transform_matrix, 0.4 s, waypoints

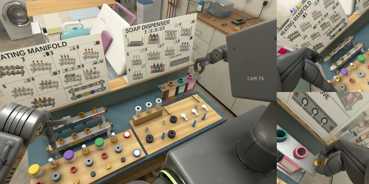R 616 -465 152, 0 0 -100, 100 0 0, 18, tips 13 23 105, 20 53 105, 5 53 105, -8 35 47, -18 35 43. L 401 347 332, 0 0 -100, -100 0 0, 81, tips 13 10 103, 18 -89 104, 3 -90 105, -11 -90 102, -24 -88 86. Base. Camera 17 250 794, 64 -33 -69, -45 -89 1
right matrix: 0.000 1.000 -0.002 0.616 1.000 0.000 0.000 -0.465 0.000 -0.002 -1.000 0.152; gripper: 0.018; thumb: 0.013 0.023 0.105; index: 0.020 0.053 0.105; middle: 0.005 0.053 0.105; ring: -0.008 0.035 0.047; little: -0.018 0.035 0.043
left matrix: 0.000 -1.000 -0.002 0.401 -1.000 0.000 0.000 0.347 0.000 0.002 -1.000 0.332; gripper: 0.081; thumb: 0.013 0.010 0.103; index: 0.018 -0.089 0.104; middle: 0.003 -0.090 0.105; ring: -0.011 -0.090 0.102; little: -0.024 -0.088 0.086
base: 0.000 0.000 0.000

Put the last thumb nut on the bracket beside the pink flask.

right matrix: 0.000 1.000 -0.002 0.617 1.000 0.000 0.000 -0.464 0.000 -0.002 -1.000 0.141; gripper: 0.003; thumb: 0.014 0.038 0.100; index: 0.019 0.046 0.103; middle: 0.005 0.046 0.102; ring: -0.008 0.035 0.048; little: -0.018 0.034 0.044
left matrix: 0.000 -1.000 -0.002 0.401 -1.000 0.000 -0.001 0.347 0.001 0.002 -1.000 0.332
